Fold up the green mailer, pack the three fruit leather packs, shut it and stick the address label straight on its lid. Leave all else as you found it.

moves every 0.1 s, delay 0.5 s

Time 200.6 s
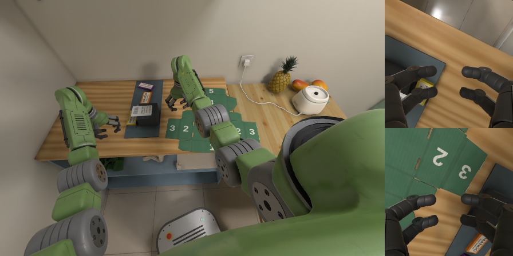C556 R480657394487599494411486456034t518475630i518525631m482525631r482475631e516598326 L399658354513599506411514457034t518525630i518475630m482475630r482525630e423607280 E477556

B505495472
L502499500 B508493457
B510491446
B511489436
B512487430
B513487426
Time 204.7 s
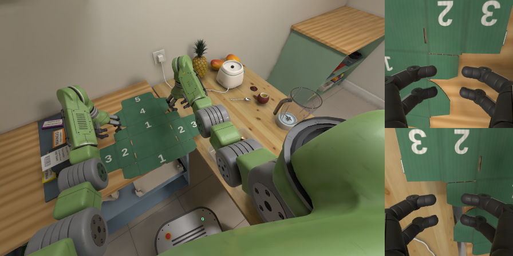C556 R483658395487599494411486458034t518475630i518525631m482525631r482475631e517598325 L401658356513599505410514458034t518525630i518475630m482475630r482525630e424607282 E477556

hold
hold
hold
hold
hold
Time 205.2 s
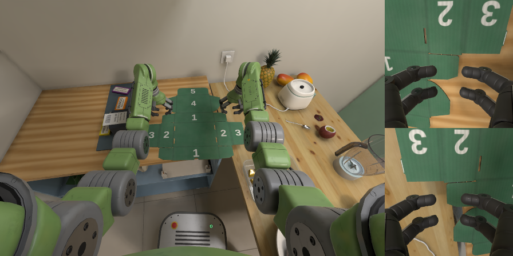C556 R557658385486599500401486501034t518475630i518525631m482525631r482475631e557598308 L466658386514599499401514501034t518525630i518475630m482475630r482525630e453607310 E504556

hold
R499506499t500499500i500501500m500501500r500498500 L499506500t500501500i500499500m500498500r500501500
R499513501 L499513500
R499520502 L499519501m500499500
R499523502i500501500m500501500 L499524501i500499500r500501500
R498526502 L499526501
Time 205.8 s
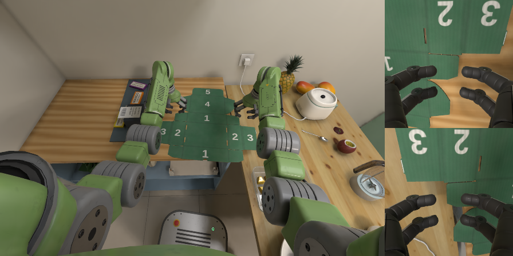C556 R568658380486599501401486509034t518475630i518525631m482525631r482475631e562598303 L477658389514599498401514509034t518525630i518475630m482475630r482525630e460607313 E508556

R498524502 L499524501501499500500
R498516500 L500517500
R498508499 L502509499
R498503498 L506502499
R499501498 L508501497
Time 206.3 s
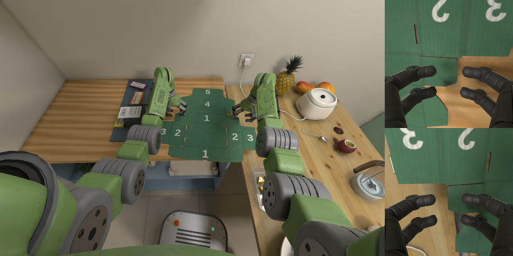C556 R568667382486599501401486509036t518474630i518526631m482526631r482473631e562599304 L477668389514599498401514509036t518526630i518474630m482474630r482526630e459608314 E508556

R499500499 L509501497
R499499499 L509501497r500500501
R497500498 L507502497t500500501
R496500498 L505502497
R495499499 L505502497t500500501
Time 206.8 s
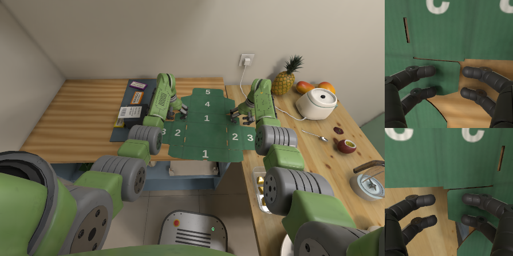C556 R567674383486599501401486509037t518474630i518526631m482526631r482473631e562599306 L479674390514599499401514508036t518526630i518474630m482474630r482526630e460609314 E508556

R494499499 L506502497
R494498499 L506501497
R495497499r500501500 L507500497t500499501
R496495499 L506498497
R496494499r500504499 L505496497t500496500
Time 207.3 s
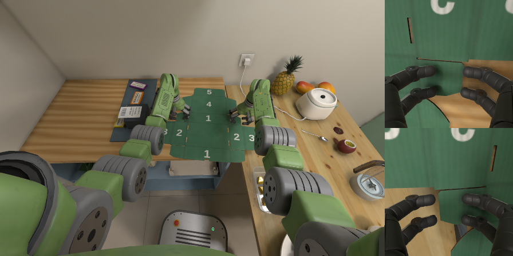C556 R566674383486599501401486509036t518474630i518526630m482526631r482473631e562599307 L482674390513599499401513508037t518527630i518474630m482474630r482527630e462609314 E508556

R496491499t500504499 L504493497t500499500i500502500m500502500r500496499
R495489498t500505499r500505499 L504489497t500497498i500506498m500506498r500492497
R494486498t500502499i500494498m500494498r500508497 L506486497t500497498
R492484498r500507497 L508484497
R488482498t500501499 L512482497
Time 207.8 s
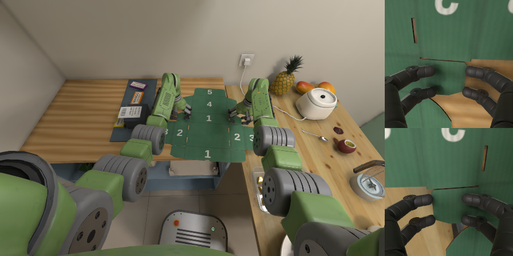C556 R564673383486599502401486509040t518470631i518526631m482526631r482470631e561599306 L483673390513599499401513508041t518531632i518474630m482474630r482530632e463609314 E508556

R484482499 L516480497
R479482499t500502500r500507498 L522481496
R475485500i500498499m500498499r500508498 L526484496
R472490500499499502500t500501501i500499500m500499500r500506499 L530489495499501498500t500498500
R471495501499499503500t500499502i500501501m500501501r500503501 L531495495499501497500t500496500r500492499
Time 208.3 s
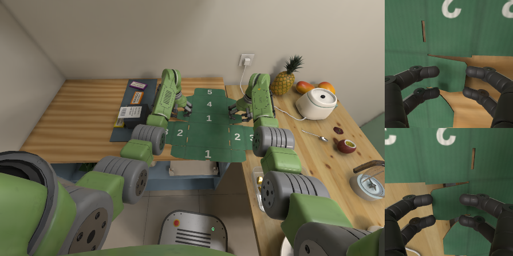C556 R563666383486599502401486509036t518470631i518522629m482522629r482471631e560599306 L485667390513599499401513508036t518531632i518479629m482479629r482530631e463608314 E508556

R472498501500500505500t500502500i500507502m500507502r500497503 L530501495499501495500i500501500m500501500
R475499501501500506500 L527505496499500493500t500498501i500502499m500502499r500494500
R481505500500500507500r500497502 L519510496499500492500i500501500m500501500r500499501
R487510500500500507500r500498501 L512512497499500492500t500502501i500494502m500494502r500508504
R493515499501500505500r500499500 L506516497499500494500t500502501r500511505
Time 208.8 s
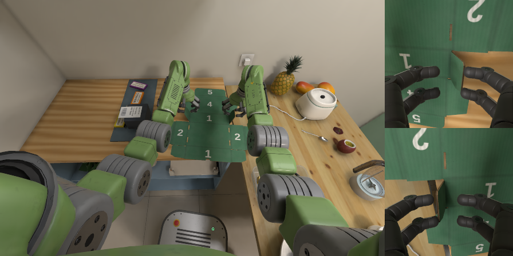C556 R551658385485599501401485509032t518472631i518520628m482520628r482476628e556597307 L496657390514599500401514508031t518527629i518479629m482479629r482526628e468604316 E508556

R496518498501500503500r500500499 L504518498500500496500i500494502m500494502r500510504
R499520498501500502500r500501499 L502520498t500501501
R500520499 L500520498r500504501
R500518498 L499518499
R500515498500500500500 L499515498r500501500
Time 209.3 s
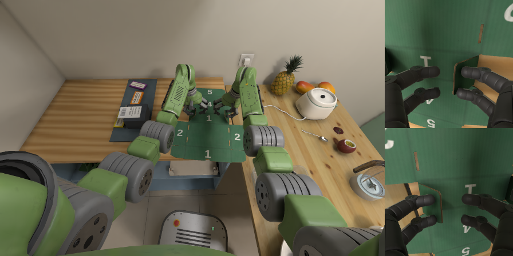C556 R540661385475597502404475509037t518474630i518526630m482526630r482473631e552598306 L507661388525597498404525508031t518525630i518478629m482478629r482522629e470605315 E508556

R500508498r500500501 L499508498
Rt500498501 L500505498r500501501
Rt500498502r500499502 Lr500501502
hold
Rt500496502i500502500m500502500r500497502 L500503498t500503501i500498500m500498500r500502502
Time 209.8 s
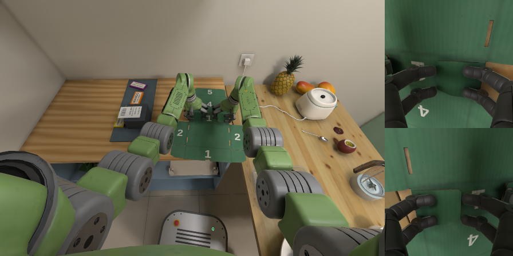C556 R540671385473596502404472508036t518474630i518526630m482526630r482474630e553600306 L508671388527596498404527508037t518527631i518474631m482474631r482529631e470607314 E508556

R498498498t500495502r500496502 L500498498t500503502r500503503
R498491499 L499492498t500504502
R502482498500500498500t500496501r500496501 L495482499500500502500
R508475497500500495500t500499500 L490474499501500505500t500500499r500501501
R515473496499500493500t500501499 L485472499501500506500t500499499r500499499
R519474494499500493500t500502499r500501499 L480475497500501506500
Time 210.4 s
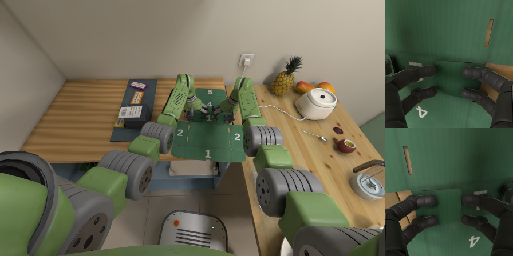C556 R540671386473596503404473508037t518474630i518527630m482527630r482474630e553600308 L508671388527596498404527508037t518526630i518473631m482473631r482528630e470607315 E508556

R517484481499500495500r500502499 L480484484500501505500r500498498
R512495466 L483495468500500503500
R511501454500499499500 L482501457499500502500
R513502450500500499500 L479502453499500502500
R515506449499500499500 L477506452
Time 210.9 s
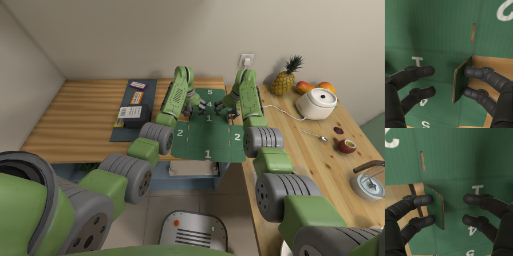C556 R544661384480598502402480509042t518470631i518528630m482528630r482470631e553599306 L503661388520598499402520508040t518529631i518472631m482472631r482530632e470606314 E508556

R516508450 L476509453
R517510452499500499500 L475510455499500501500
R517511452499500499500e501511459 L475511456e493510478
R516514452 L477514455
R512518453 L480517455500500501500
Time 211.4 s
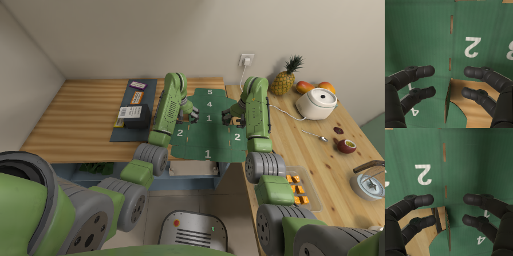C556 R552659365484599503402484509041t518472630i518528630m482528630r482472631e554611290 L492659370516599500402516508040t518528631i518472631m482472631r482528630e465617300 E508556

R506521459499499499500 L486521459
R502522468 L492522469
R500518482 L498519482
R498512494 L501512494
R497505500 L503505500
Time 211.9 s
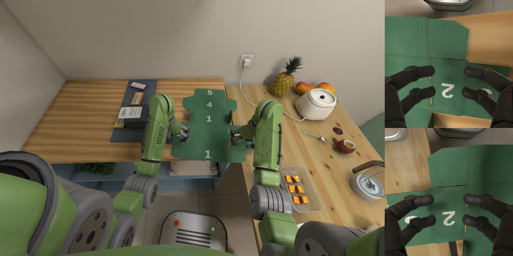C556 R561666339485599502401485509041t518472630i518528630m482528630r482472631e555620266 L479666346515599499401515508040t518528631i518472631m482472631r482528630e457628277 E508556

R495502500 L504502500
R495499500 L505501498
R495499499 L506501497t500500501r500500501
R495498500 L506500498
R494497500 L506499498r500500501
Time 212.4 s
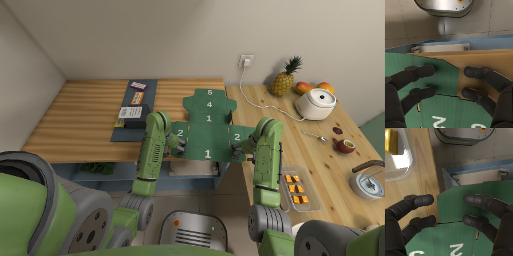C556 R561675329486599501401486508041t518472630i518528630m482528630r482472631e553626254 L476675336514599499401514508040t518528630i518472631m482472631r482528630e454634264 E508556

R495496500t500502500r500502500 L505498498
R497495499t500504499r500504499 L504496498t500500501i500502499m500502499r500497499
R497492499r500505499 L504492499t500496499i500506498m500506498r500492497
R496490499t500506498r500506499 L504489499
R494487499t500507498r500507499 L505487498t500495498
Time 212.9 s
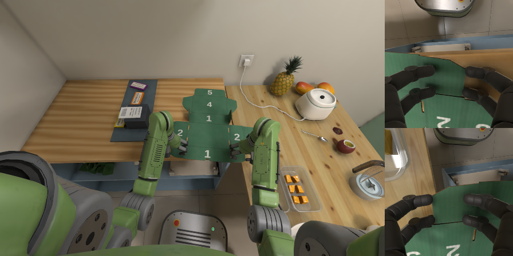C556 R559674329487599501401487508043t518469631i518528630m482528630r482469631e553626253 L479674336513599499401513508042t518531631i518472631m482472631r482530631e455634264 E508556

R492485499t500508498 L507484498t500495498i500503499m500503499r500491497
R488483499r500507499 L511482498
R484482500t500508497r500507498 L516481497t500494498i500502499m500502499r500490497
R479483500t500508498r500507499 L521481497t500496499i500499500m500499500r500493498
R475486500 L526484497
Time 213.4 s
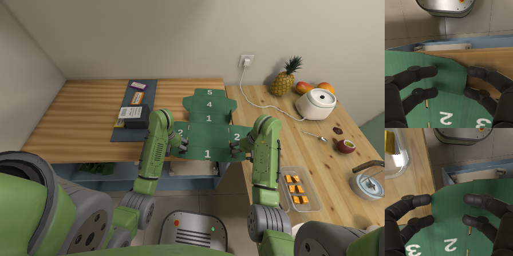C556 R558670329487599502401487508044t518468632i518528630m482528630r482469631e553625254 L479671336513599499401513508040t518533632i518477629m482477629r482531631e455633264 E508556

R472491501499500502500 L529490496499501498500t500498501i500499501m500499501
R471495501499500504500 L531494496499501497500t500495501r500493500
R473495502500500506500t500500501r500498501 L529497497499500495500t500496500r500496500
R475498501500500507500t500499501r500496501 L526498497500500493500t500499501i500494502m500494502r500504502
R481504500501501507500t500496501r500496501 L518504497500500492500t500502501
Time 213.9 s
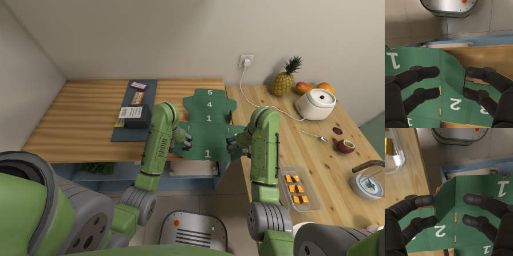C555 R552660330487599502401487508038t518474629i518528630m482528630r482475629e552621256 L486660336513599500401513508035t518530629i518479628m482479628r482529629e457629268 E508556

R487510499501501507500t500495500 L511510498500500492500r500505502
R493516499501500505500t500496500r500498500 L506515499500500494500
R496519500501500503500 L504518499500500496500
R499520500500500502500 L501520499
R500520499 L500521499
